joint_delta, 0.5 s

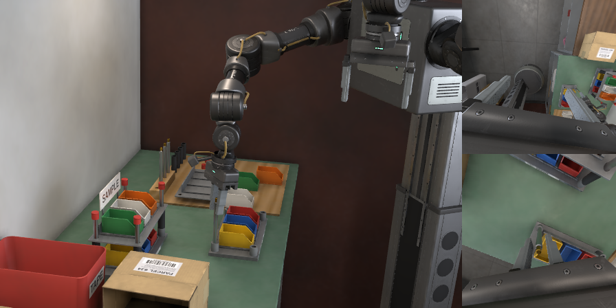R joints 76 2 -110 64 -62 -9 -34, 573 -54 141, 11 1 -99, 12 -99 0, 26. L joints 152 49 -133 125 -76 35 -155, 400 370 546, 0 0 -100, 76 -65 0, 110. Torso joints 918. Base. Camera 1140 1410 840, -36 -87 -33, -93 37 4

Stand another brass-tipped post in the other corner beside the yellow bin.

R574563532617440518565504 L498498501501502499503500 T501 B500500500
